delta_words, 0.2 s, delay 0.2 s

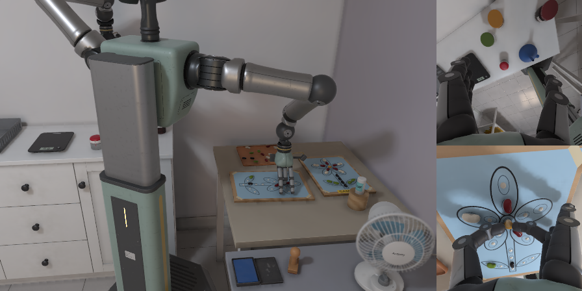R 285 818 1313, 1 99 -10, 6 -10 -99, 10, tips 0 -16 129, 23 91 139, 0 12 131, -23 83 143. L -509 412 1701, 0 100 0, 91 0 -42, 126, tips 0 76 145, 23 -74 147, 0 -74 147, -23 -74 147. Base. Camera 839, 1 44 90, 100 -1 0

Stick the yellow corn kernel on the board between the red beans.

R down 8 away 1 tipaway 0 close 1t500499500i500500500m500500501r500500500 L right 0 tipaway 0
